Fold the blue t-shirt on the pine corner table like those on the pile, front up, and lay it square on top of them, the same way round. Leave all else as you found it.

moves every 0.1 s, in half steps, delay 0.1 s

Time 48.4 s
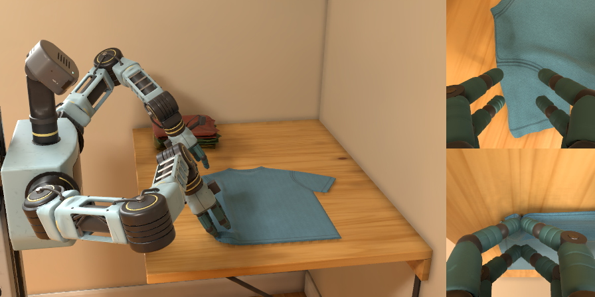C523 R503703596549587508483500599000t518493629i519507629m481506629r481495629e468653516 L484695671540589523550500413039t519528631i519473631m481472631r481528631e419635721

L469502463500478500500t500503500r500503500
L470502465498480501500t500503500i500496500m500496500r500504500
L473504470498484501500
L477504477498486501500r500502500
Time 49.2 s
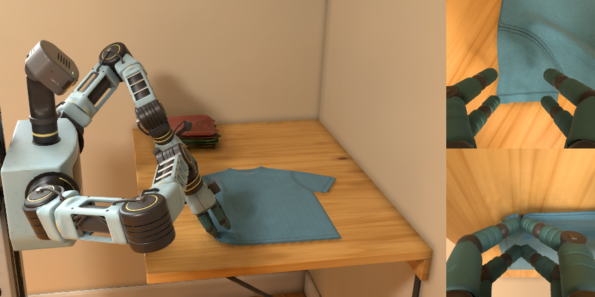C523 R503703596549587508483500599000t518493629i519507629m481506629r481495629e468653516 L476696662535589530565500424050t519533631i519467631m481467631r481533631e425630713

hold
L502506499
L504512499
L508518502
L508520502
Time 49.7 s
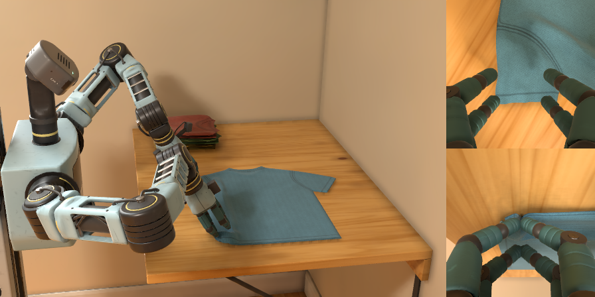C523 R503703596549587508483500599000t518493629i519507629m481506629r481495629e468653516 L476697662534589530565500424050t519533631i519467631m481467631r481533631e425630712

R498498501 L507522503
L504526502
L503526501
R498500501 L500524500
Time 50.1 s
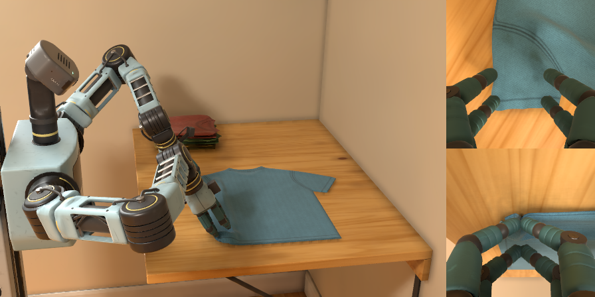C523 R503703596549587508483500599000t518493629i519507629m481506629r481495629e468653516 L478701662534589530565500424050t519533631i519467631m481467631r481533631e427631712

L500522500
R498500501 L498520501t500499500i500501500m500501500r500499500
L500512500t500495499i500507499m500508499r500492499
Lt500497500i500504500m500504500r500496500
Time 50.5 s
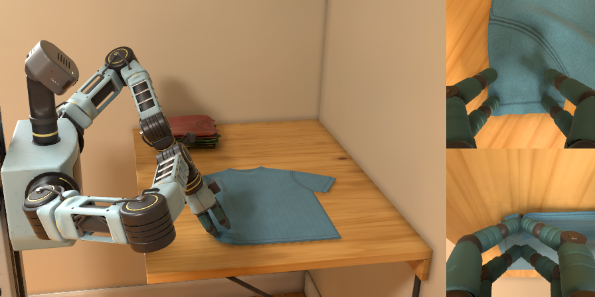C523 R503703597549587508483500599000t518493629i519507629m481506629r481495629e468653516 L478705662534589530565500424050t519533631i519467631m481467631r481533631e429633712

R499498503 L502502499t500490498i500515497m500515497r500485497
L502502499t500482495i500526492m500527492r500473492
L503502498t500478493i500531488m500532488r500468488
R498500501 Lt500502502i500496502m500497502r500503502
